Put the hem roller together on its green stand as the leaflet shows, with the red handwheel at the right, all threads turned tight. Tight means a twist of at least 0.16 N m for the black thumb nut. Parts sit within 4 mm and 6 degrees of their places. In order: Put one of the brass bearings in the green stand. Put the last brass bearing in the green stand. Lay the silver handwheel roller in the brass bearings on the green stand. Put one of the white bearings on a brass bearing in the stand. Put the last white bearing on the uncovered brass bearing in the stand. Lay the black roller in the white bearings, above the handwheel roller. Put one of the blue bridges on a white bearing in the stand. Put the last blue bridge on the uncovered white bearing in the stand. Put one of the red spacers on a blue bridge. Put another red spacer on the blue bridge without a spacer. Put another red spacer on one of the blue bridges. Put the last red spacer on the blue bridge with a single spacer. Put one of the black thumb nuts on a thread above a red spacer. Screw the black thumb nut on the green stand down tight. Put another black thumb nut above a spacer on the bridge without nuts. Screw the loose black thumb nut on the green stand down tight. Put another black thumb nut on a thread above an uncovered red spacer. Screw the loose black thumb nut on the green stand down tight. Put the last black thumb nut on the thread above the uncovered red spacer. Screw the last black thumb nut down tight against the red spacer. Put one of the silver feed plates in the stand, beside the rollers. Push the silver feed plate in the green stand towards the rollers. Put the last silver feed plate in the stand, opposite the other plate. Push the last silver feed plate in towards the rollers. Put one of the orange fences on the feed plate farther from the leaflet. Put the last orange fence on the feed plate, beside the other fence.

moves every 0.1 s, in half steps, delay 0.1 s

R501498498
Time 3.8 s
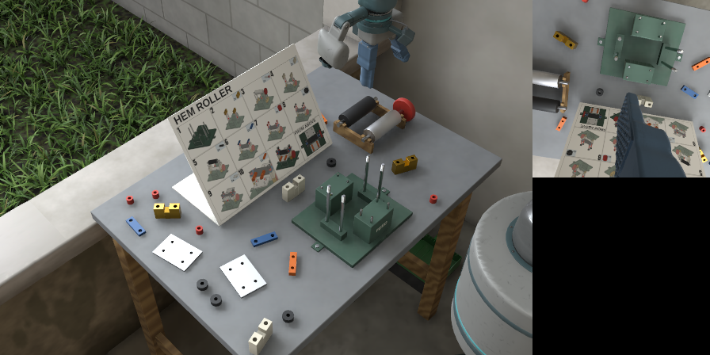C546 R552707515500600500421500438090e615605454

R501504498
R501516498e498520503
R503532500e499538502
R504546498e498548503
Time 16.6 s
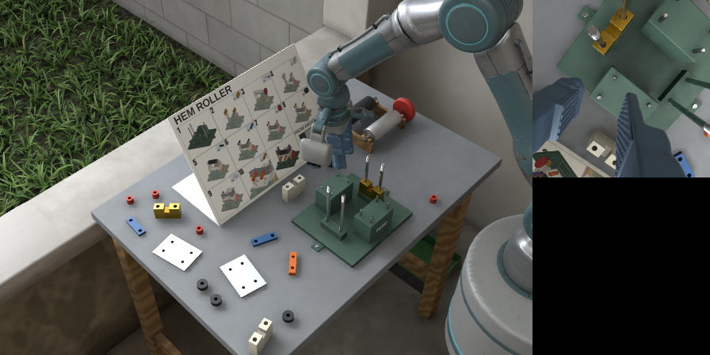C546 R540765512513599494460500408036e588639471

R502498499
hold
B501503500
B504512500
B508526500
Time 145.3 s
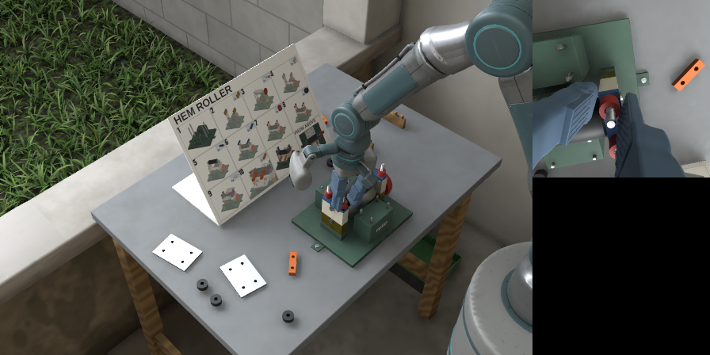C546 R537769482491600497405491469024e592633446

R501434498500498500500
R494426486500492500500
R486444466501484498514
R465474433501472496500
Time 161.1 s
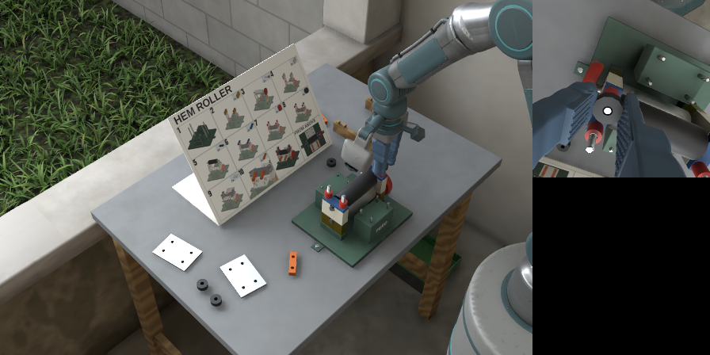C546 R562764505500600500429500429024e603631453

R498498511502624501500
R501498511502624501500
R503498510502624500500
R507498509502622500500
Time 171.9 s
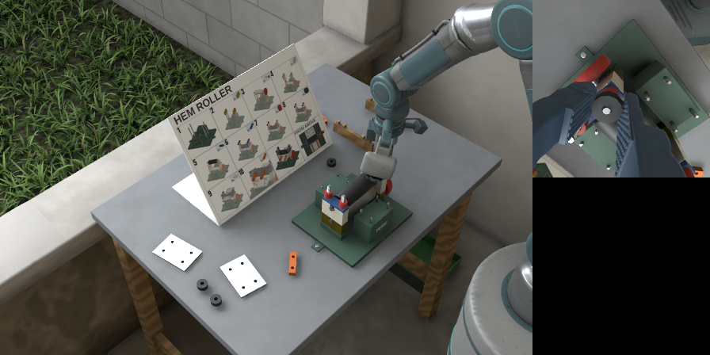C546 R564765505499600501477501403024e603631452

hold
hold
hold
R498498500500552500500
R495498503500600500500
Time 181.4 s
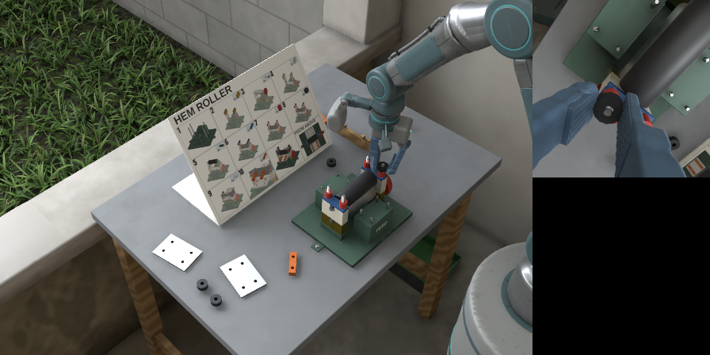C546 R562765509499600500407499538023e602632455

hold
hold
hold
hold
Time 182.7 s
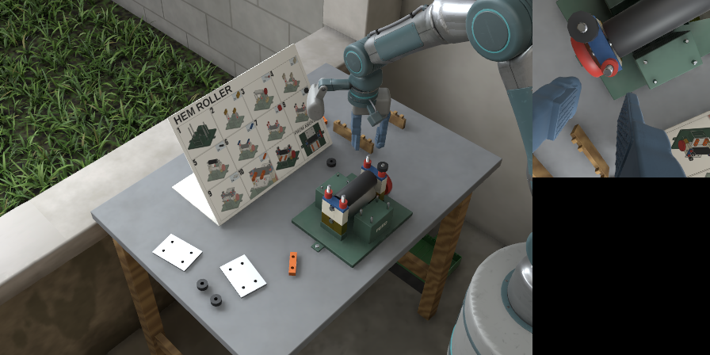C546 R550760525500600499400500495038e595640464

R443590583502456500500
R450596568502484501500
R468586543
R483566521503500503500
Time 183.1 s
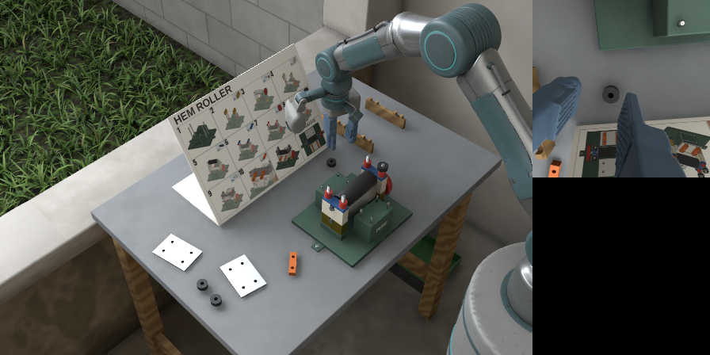C546 R537779543501600499408500461038e584660480

R495536507
hold
hold
hold
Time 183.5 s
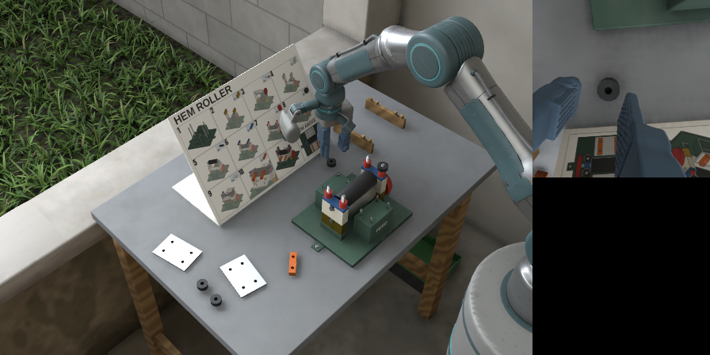C546 R535788546500600500408500461038e581667484

hold
hold
R499498497
hold
hold
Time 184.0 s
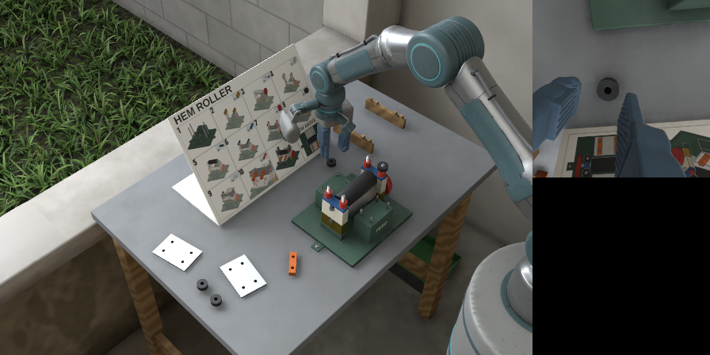C546 R535788546500600500408500461038e581667484

hold
R502518496
R502538496
R503544497
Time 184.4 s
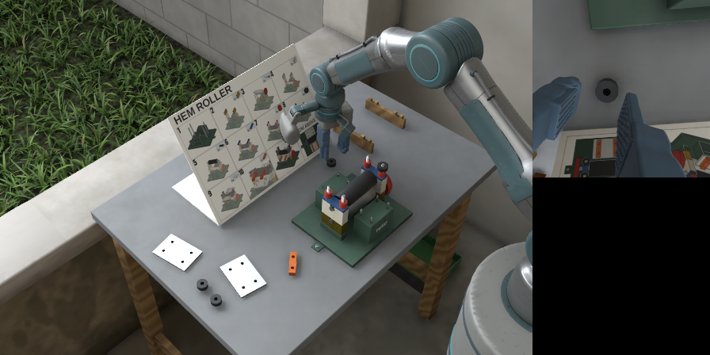C546 R535791546500600500408500461038e581668484

R504532500
R504524500500500500500
R504516500
R503510499
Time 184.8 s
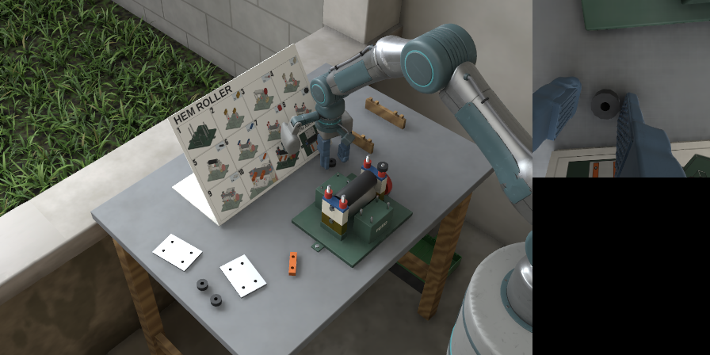C546 R535798546500600500408500461038e579672487

hold
hold
R501498498500500500462
hold
hold
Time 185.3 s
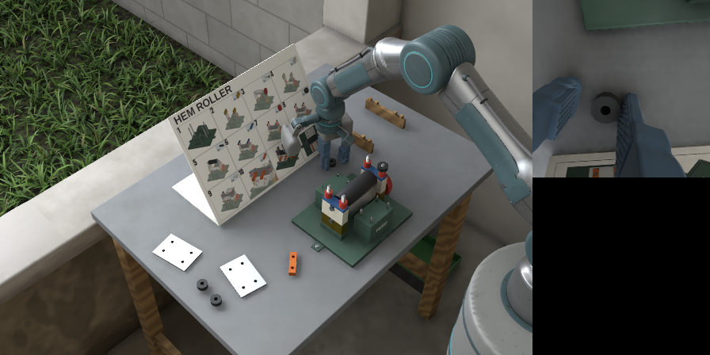C546 R536799546500600500408500461038e579673487

hold
hold
hold
hold
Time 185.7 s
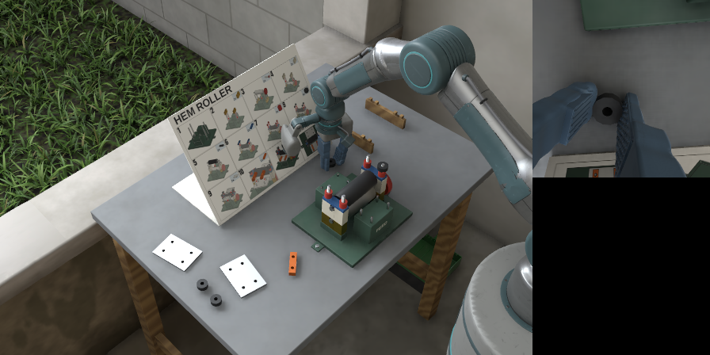C546 R536799546500600500408500461024e579674487

hold
R502464496500492500500
R502430490500484500500
R503400469500472500500
R503394444500464500500
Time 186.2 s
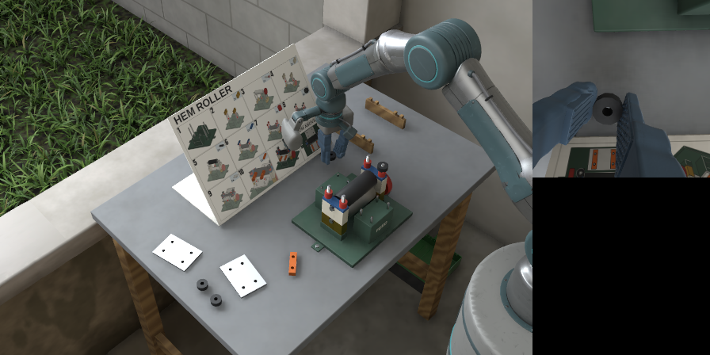C546 R536790545500600500411500454024e581669485

R503396424500460500500
R505406412498460499500
R505416401498460499500
R506422396499460499500
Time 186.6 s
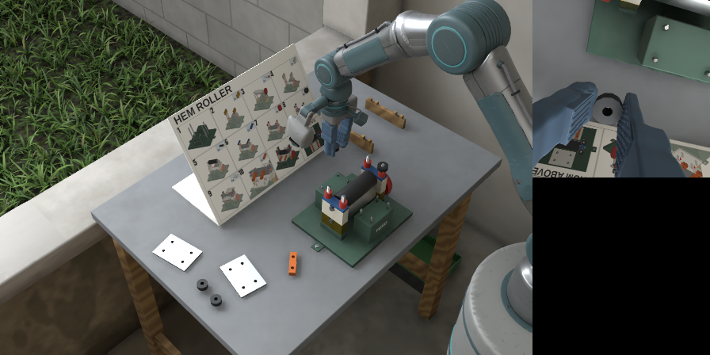C546 R536770529499600501428500431024e585651472

R507428390499460499500
R507434387496458498500
R506442382496458498500
R507450381497460499500
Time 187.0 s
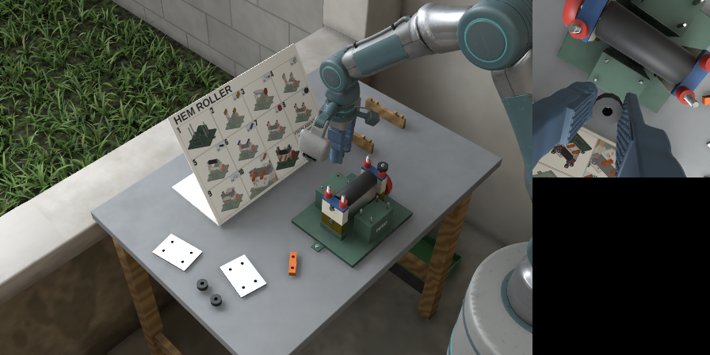C546 R538756506499600501451500413024e592636455

R508466384497462499500
R506486393497464499500
R505512422497472499500
R504530455498480501500
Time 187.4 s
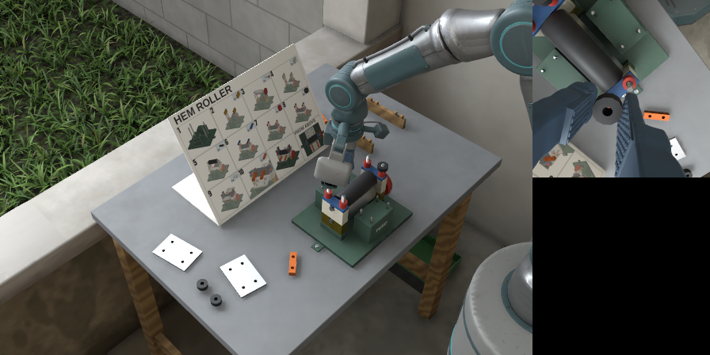C546 R539751484500600501476500403024e598628440

R504526483
R501510494498496500500
R502498498
hold
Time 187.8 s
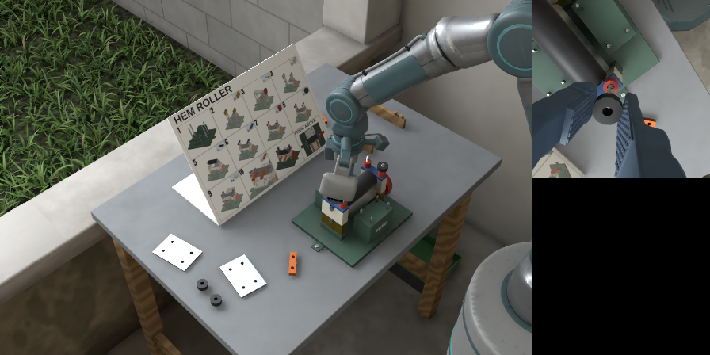C546 R539755480500600499483499402024e597628439

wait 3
R504496499
hold
hold
R502498500
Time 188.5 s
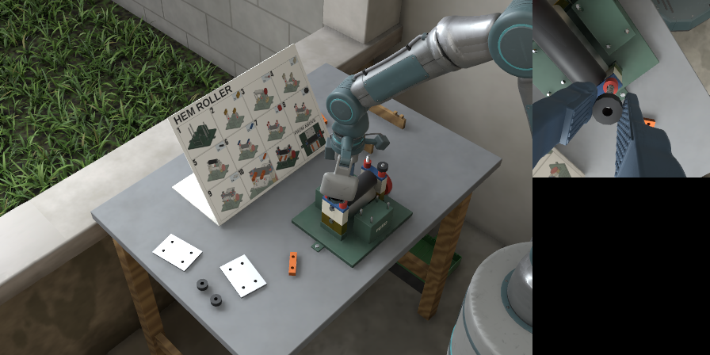C546 R539755480500600499483499402024e597628439

hold
R502504500
R504516499
R504522501
R504516501500500500500
R504510499
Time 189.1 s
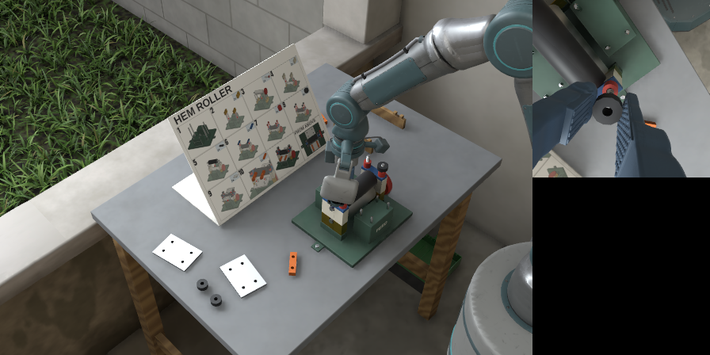C546 R539758480500600499483499402024e596629440

R502508498
R502510498
R502510500
R502508500
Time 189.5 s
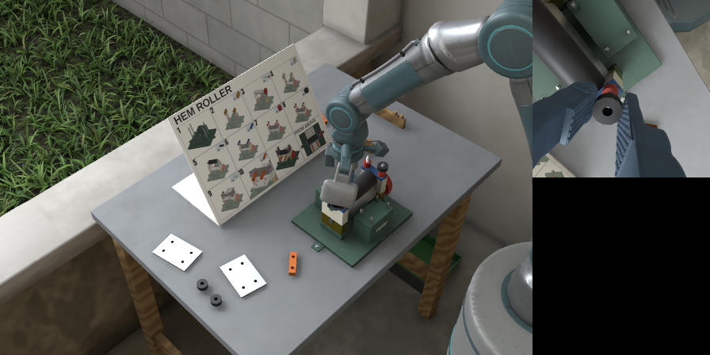C546 R539761480500600499483499402024e594630441

hold
hold
hold
R502504500
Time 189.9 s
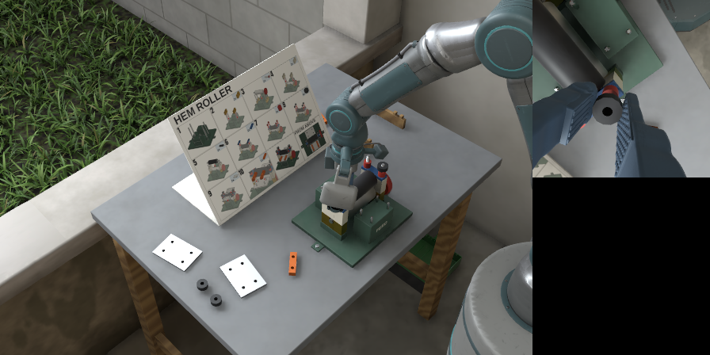C546 R539762480500600499483499402024e594630442

R502508500
R502508500
R502504500500508500500
R498500500500550500500
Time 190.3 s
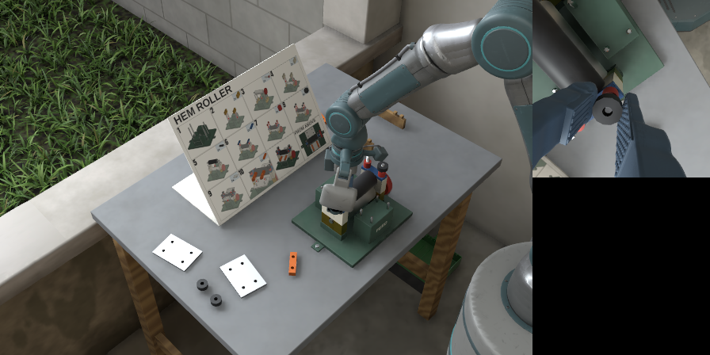C546 R539764480500600499482499402024e593631442

R493498504500594500500
R491498505501618502500
R491498508501622502500
R494496511503622503500
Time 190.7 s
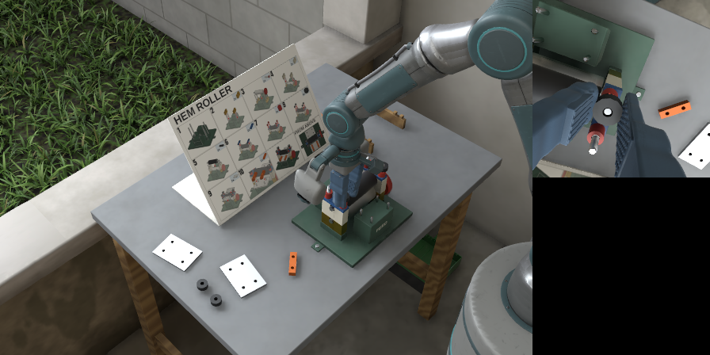C546 R537764481500600499425499434023e592631443

R496496512503622502500
R499496513502622501500
R502496512502622500500
R505496514502624502500
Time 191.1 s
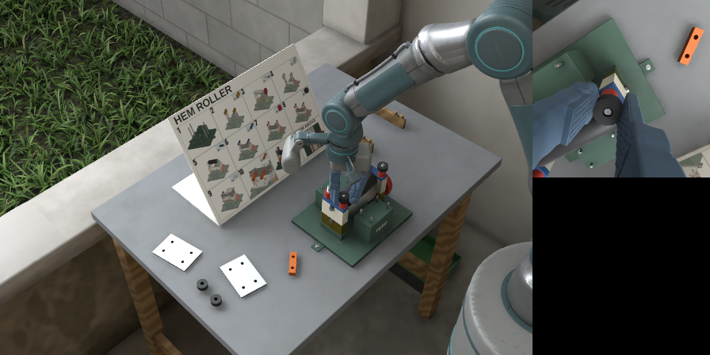C546 R536764483499600500401499517023e591632444

R508496512502624501500
R510496510503624501500
R512496508501622501500
R514496505502622501500
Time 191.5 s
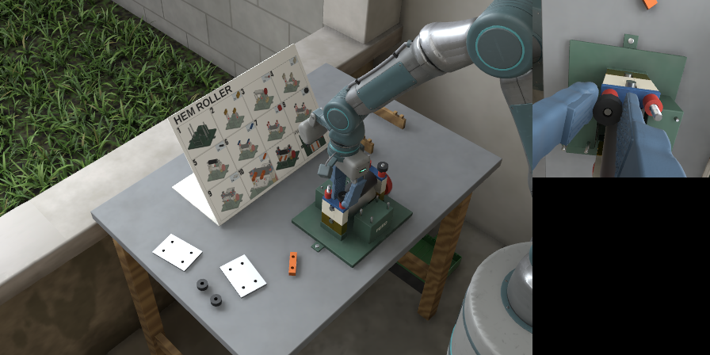C546 R538764486499600501452498588023e592632445

R514496503501616498512
R511496504498576498500
R506498504498522500500
R500500502498458500500
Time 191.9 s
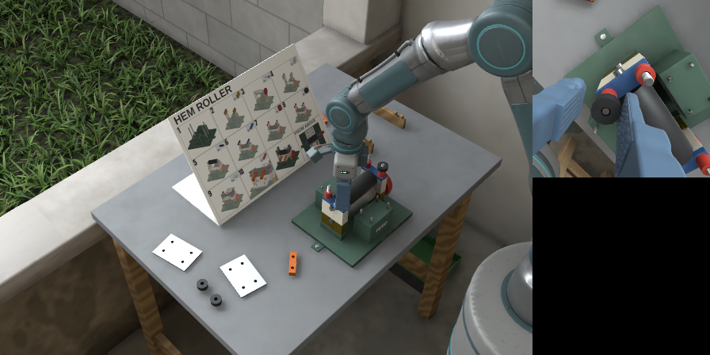C546 R540764487500600501516499599035e593632445

R492498501500410498500
R486498499500386498500
R487498494500382500500
R489498489500384500500
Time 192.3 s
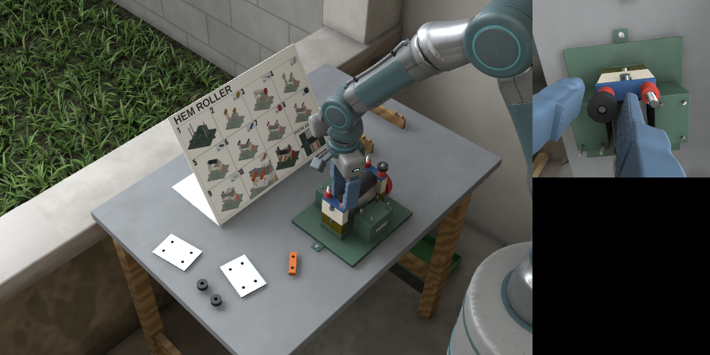C546 R537764487501600500454500589035e591633446

R492496487500384500500
R494496486497384500500
R497498485498384501500
R500498483498384501500
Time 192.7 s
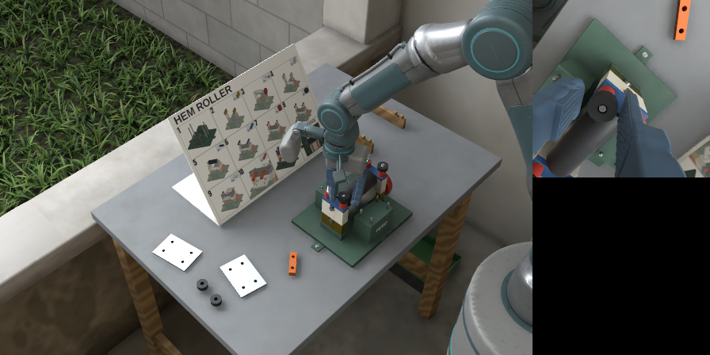C546 R536764484500600500403500525035e590633445

R505498481500384500500
R507498484500384500500
R510498486498384499500
R513498489498384499500
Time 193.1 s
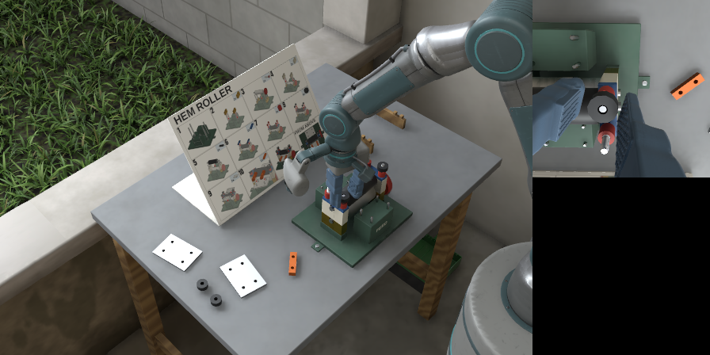C546 R536764481500600501417500444035e591632443

R515498489498392499500
R511496494500432500500
R505496497500474500500
hold
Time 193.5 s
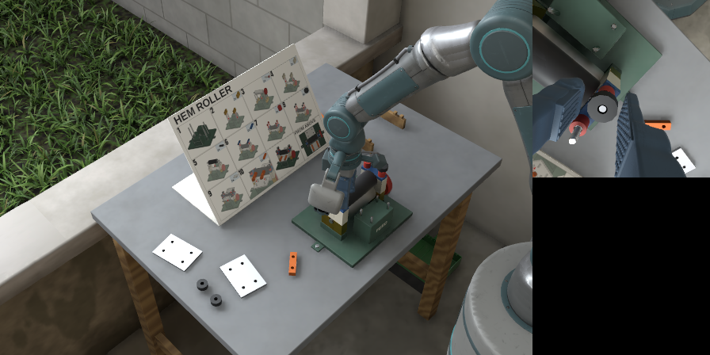C546 R538764479500600501465501406035e592631442

hold
R505498502500502500465
R507498506500508500500
R501498508500550500500
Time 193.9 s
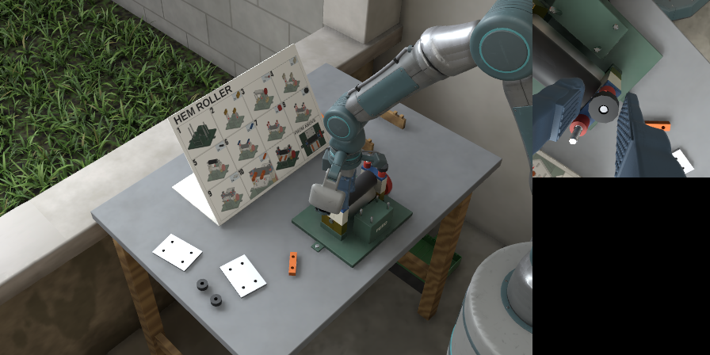C546 R538764480500600501464501407035e592631442

R495498509500596500500
R494498510501620502500
R495498512501624502500
R498498513502624501500
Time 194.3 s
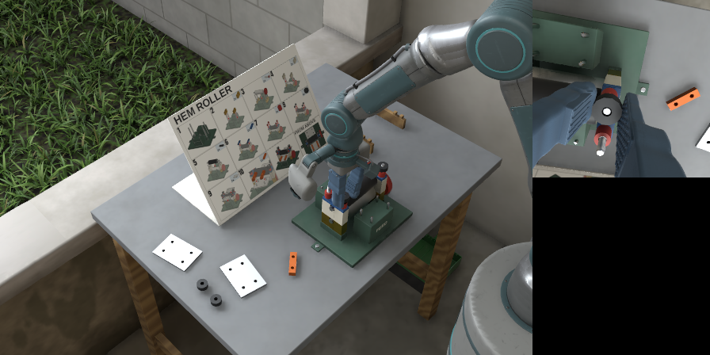C546 R537764481500600500414500449025e591632443

R501498513502624501500
R505498513502622500500
R508498512502622500500
R511498512502624500500
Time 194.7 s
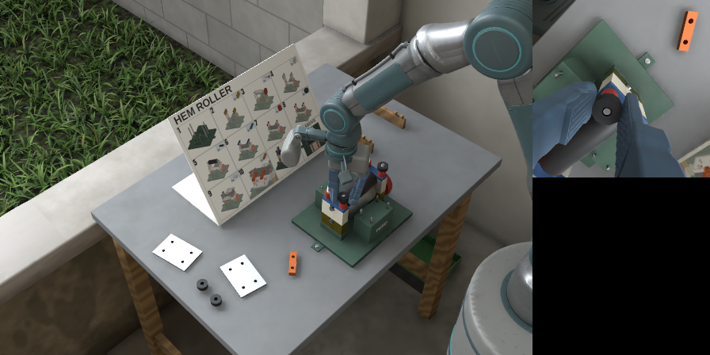C546 R536764484500600499406500535025e591632445

R513498509502624499500
R516498507502624499500
R516498505501624498500
R517498501501624498500
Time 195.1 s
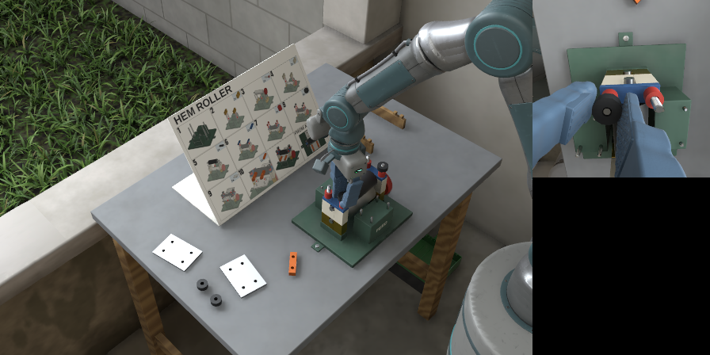C546 R538764486499600500469500595025e592632445

R516498499502614498510
R512498500502572498500
R509498502500520498500
R499498504499454498500
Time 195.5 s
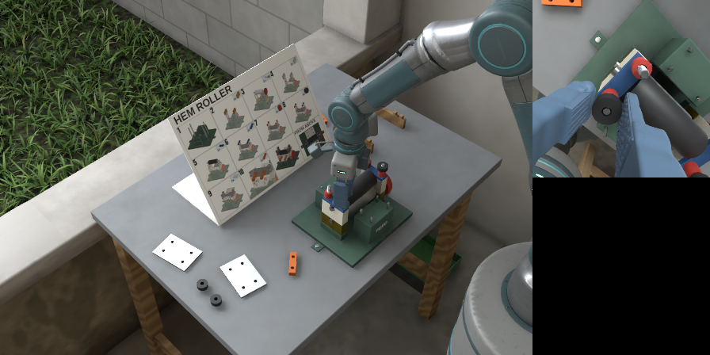C546 R541764486500600500533500594032e593632445

R491498505500404500500
R486498501500380500500
R484496496500376500500
R486496491500376500500
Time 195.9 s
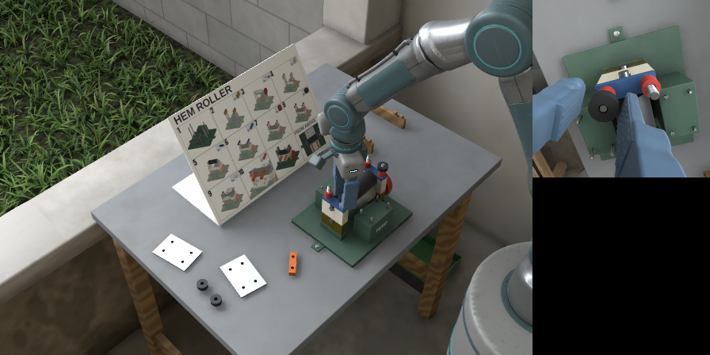C546 R538764487500600500468500595035e592632446

R489498486500376500500
R494498485500376500500
R496498485500378500500
R498496483498378501500
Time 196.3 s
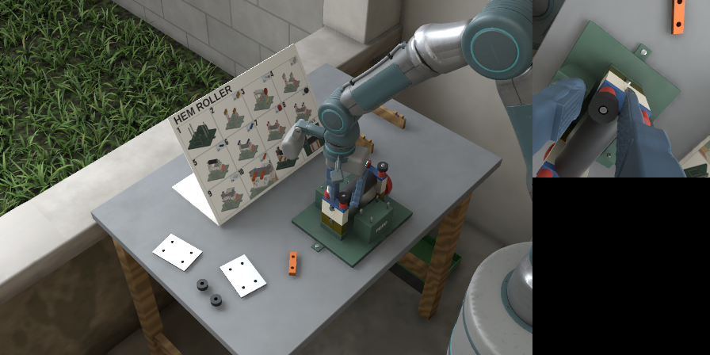C546 R536764485501600501406500534035e590633445

R502498481498376500500
R508498482498376500500
R510498484500378500500
R512496488500378500500
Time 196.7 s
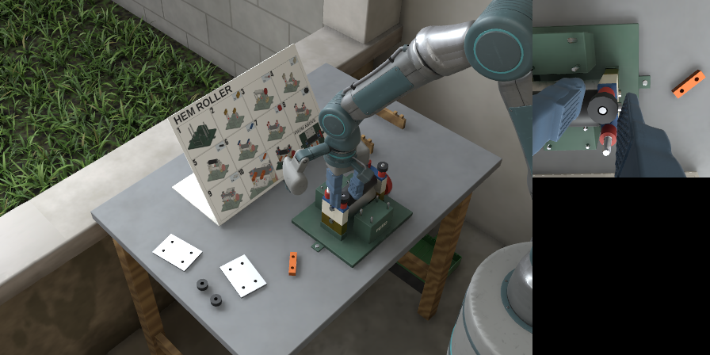C546 R536764481500600500415500448035e591632443

R515498491498386499465
R514498499499426498500
R509498504500480500500
R500496504498546501500
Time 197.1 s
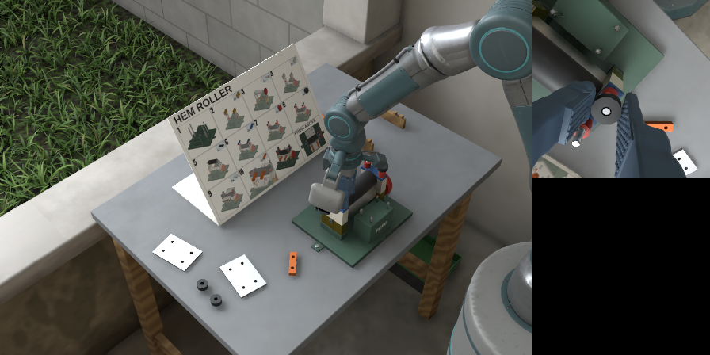C546 R538764480500600501465501406025e592631442

R494496507500596500500
R494496510500620500500
R496496511501626502500
R499496512502624501500
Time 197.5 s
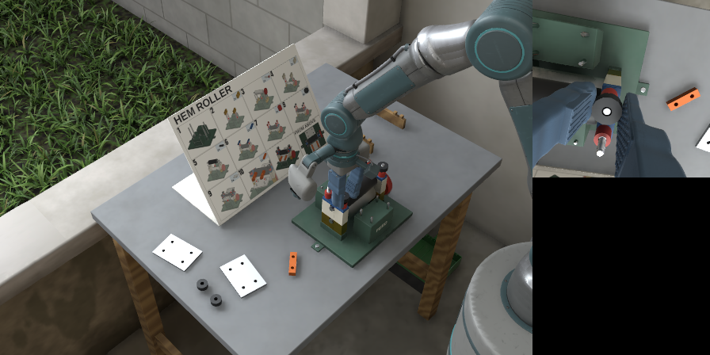C546 R537764482500600499414500449025e591632443

R501496512502624501500
R505496513502624500500
R508496512502624500500
R511496510502622500500
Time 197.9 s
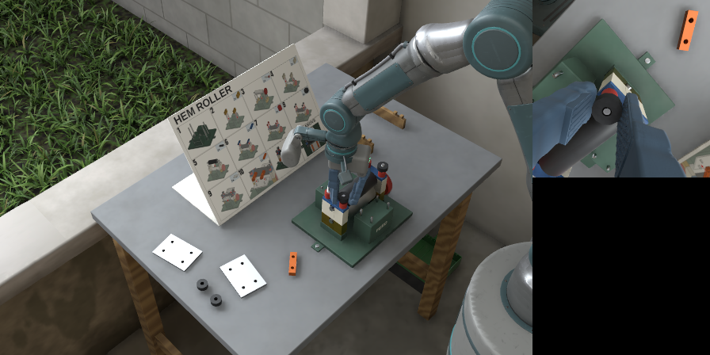C546 R537764484500600499406500535025e591632445

R514496509502622499500
R515496506502624499500
R516496502501624498500
R517496501501624498500
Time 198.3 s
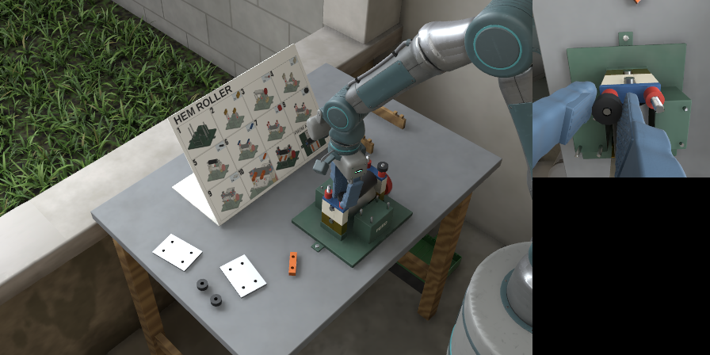C546 R538764486499600500469500595025e592632445

R516496499500616498510
R512496500500574498500
R507496503501520498500
R498496505501454497500
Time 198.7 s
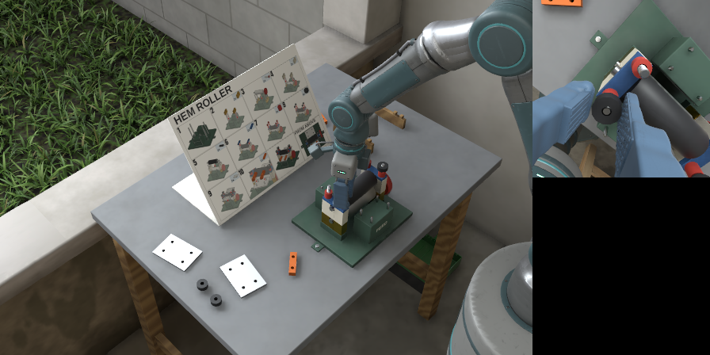C546 R541764486500600500534500594033e593632445

R489498504499404498500
R486500501500380500500
R486498496500376500500
R488496491500376500500
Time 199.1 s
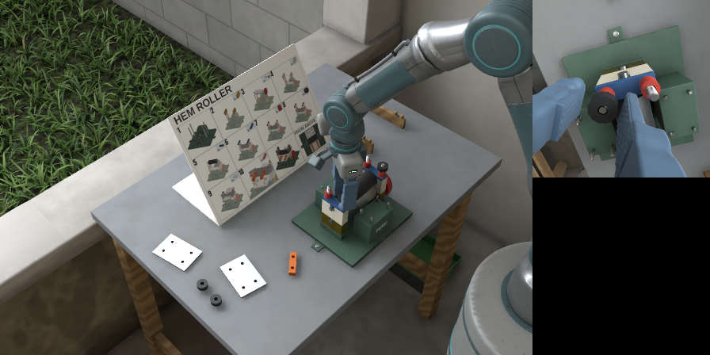C546 R538765487500600500468500595035e591633446

R488496488500376500500
R494498485499376502500
R496498483498376501500
R500498482498376501500
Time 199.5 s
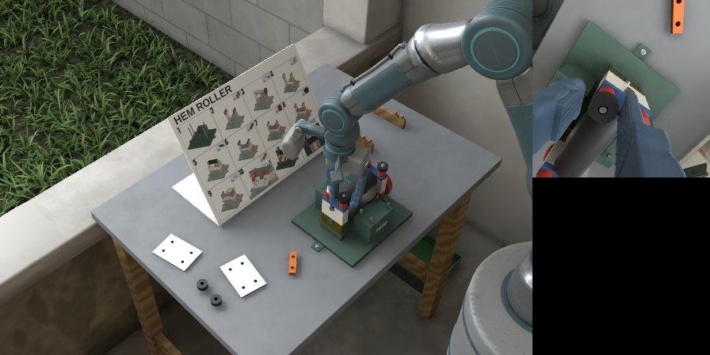C546 R536764485500600501406500534035e590633445

R502498483500378500500
R506498484500378500500
R510496484498378500500
R513498486498376499500
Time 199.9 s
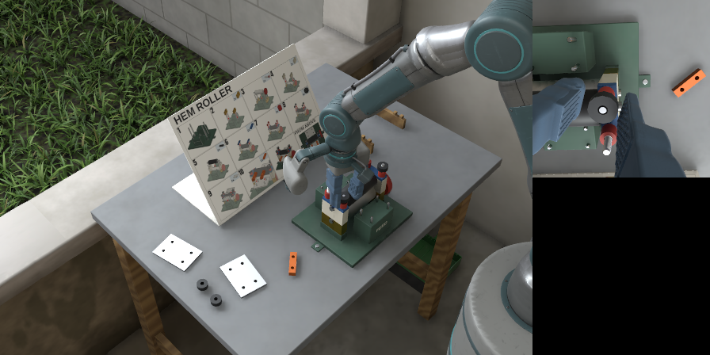C546 R536764481500600501415500448035e591632443

R516498489498384499465
R513498497500426500500
R507496505500480500500
R500496504500546500500
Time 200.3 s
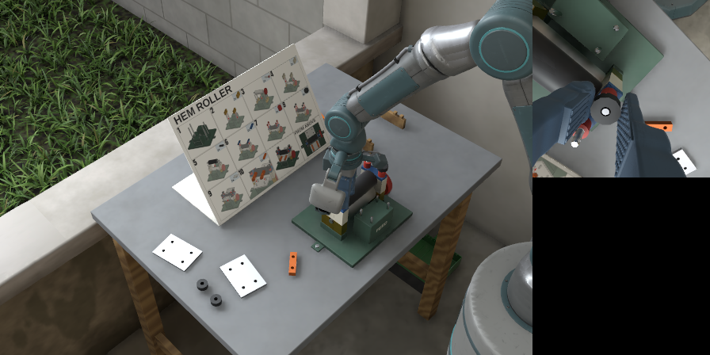C546 R538765480500600500465500406025e592631442

R494496507500596500500
R494496510500622500500
R496496511502624499500
R499496512503624500500
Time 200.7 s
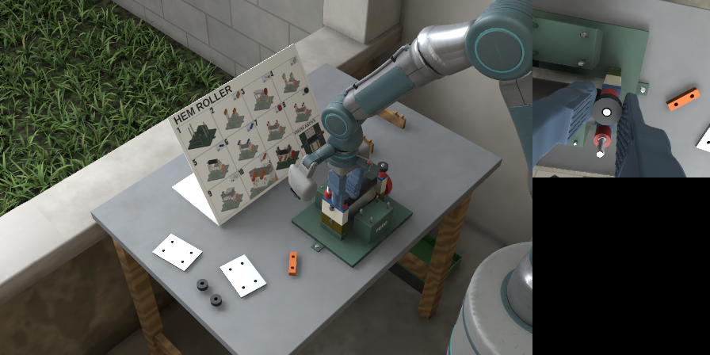C546 R537765481500600499414500449025e591632443

R501496513502624501500
R505496513502624500500
R508496512502622500500
R511496510502622499500
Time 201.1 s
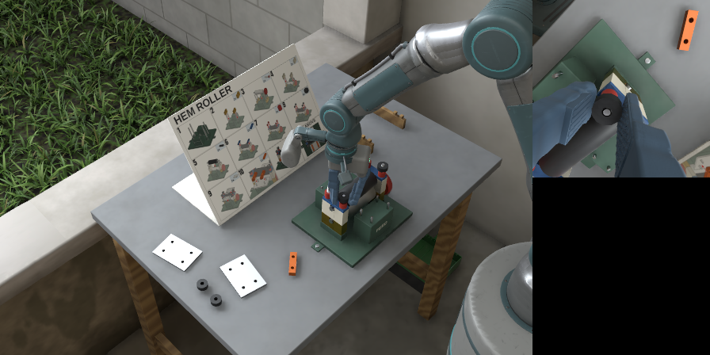C546 R537765484500600499407500535025e591633445

R514496509502622499500
R515496506502624499500
R516496505501624498500
R517496501501622498500
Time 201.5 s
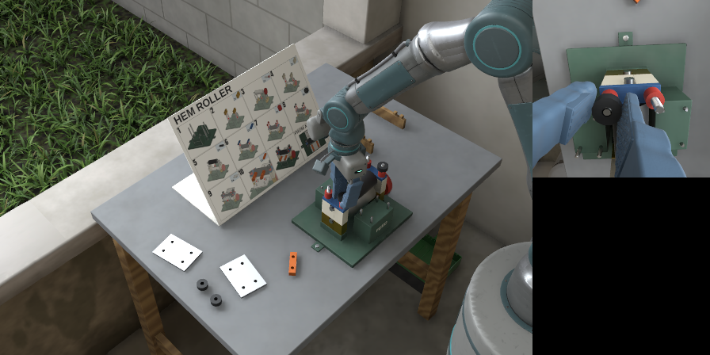C546 R538765486499600500469500595025e592632445

R517496497500614498500
R512496498500574498500
hold
hold
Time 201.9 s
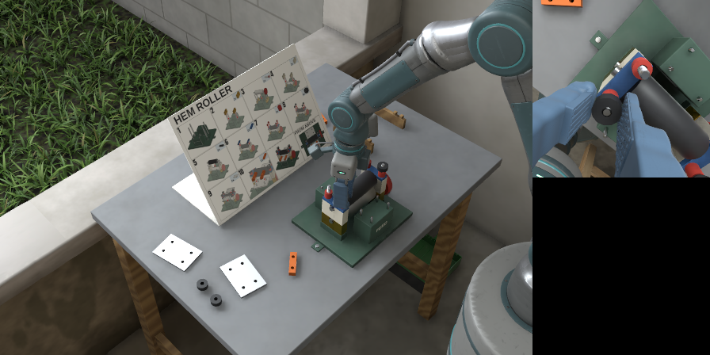C546 R540765486499600500534500594025e593632445

hold
R504496501500500500510
R505496502500492500500
R500496504500450500500
R489496506500404500500
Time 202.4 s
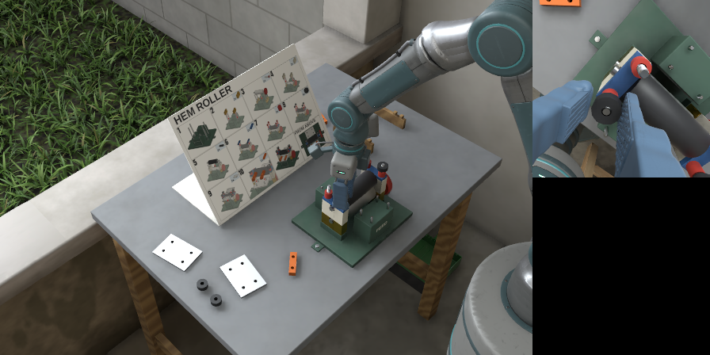C546 R541765486500600500533500595034e593632445

R484498501500380500500
R484498496500376500500
R488498491500376500500
R491498487500376500500
